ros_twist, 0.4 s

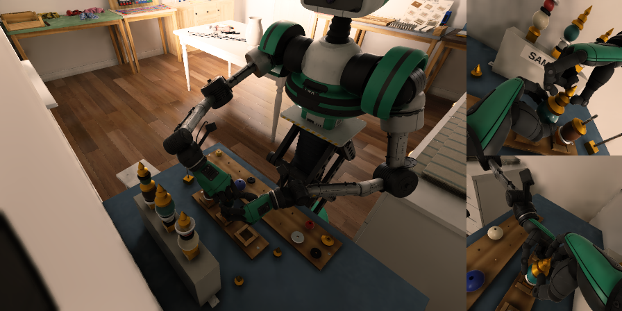R 495 15 136, -27 1 -96, -11 99 4, 20, tips 17 22 107, 17 71 107, 7 43 74, -10 40 66, -21 39 60. L 496 19 95, 31 -89 -33, -94 -33 1, 38, tips 15 -17 125, 24 -70 126, 6 -69 125, -10 -43 56, -22 -42 51. Base. Camera 797 381 702, -50 -56 -66, -75 66 1

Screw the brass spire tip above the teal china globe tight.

right_twist: {linear: {x: -0.001, y: 0.000, z: 0.000}, angular: {x: -0.01, y: -0.01, z: 0.04}}
right_gripper: {position: 0.021}
right_thumb: {thumb_x: 0.000, thumb_y: 0.000, thumb_z: 0.000}
right_index: {index_x: 0.000, index_y: 0.000, index_z: 0.000}
right_middle: {middle_x: 0.000, middle_y: 0.000, middle_z: 0.000}
right_ring: {ring_x: 0.000, ring_y: 0.000, ring_z: 0.000}
right_little: {little_x: 0.000, little_y: 0.000, little_z: 0.000}
left_twist: {linear: {x: 0.000, y: 0.000, z: 0.000}, angular: {x: 0.00, y: 0.00, z: 0.00}}
left_gripper: {position: 0.023}
left_thumb: {thumb_x: 0.000, thumb_y: 0.000, thumb_z: 0.000}
left_index: {index_x: -0.002, index_y: 0.005, index_z: -0.002}
left_middle: {middle_x: 0.000, middle_y: 0.000, middle_z: 0.000}
left_ring: {ring_x: 0.000, ring_y: 0.000, ring_z: 0.000}
left_little: {little_x: 0.000, little_y: 0.000, little_z: 0.000}
cmd_vel: {linear: {x: 0.000, y: 0.000}, angular: {z: 0.000}}
